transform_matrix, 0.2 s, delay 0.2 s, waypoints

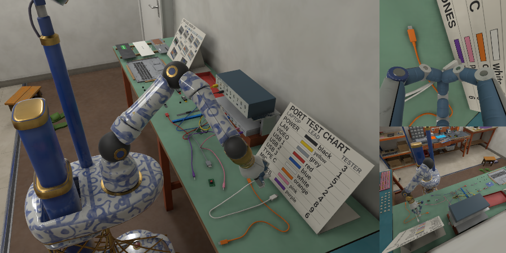R 554 -210 886, 54 12 -83, 60 -75 29, 0, tips 0 -8 132, 5 3 131, -8 5 133. Base. Camera 26 -916 1722, 27 77 -57, 94 -35 -3
matrix: 0.588 0.602 0.541 0.554 0.656 -0.746 0.117 -0.210 0.473 0.286 -0.833 0.886; gripper: 0.000; thumb: 0.000 -0.008 0.132; index: 0.005 0.003 0.131; middle: -0.008 0.005 0.133
base: 0.000 0.000 0.000

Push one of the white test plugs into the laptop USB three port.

matrix: 0.628 0.524 0.576 0.531 0.596 -0.799 0.077 -0.212 0.500 0.295 -0.814 0.987; gripper: 0.002; thumb: 0.000 0.005 0.122; index: -0.010 -0.006 0.117; middle: 0.010 -0.006 0.116
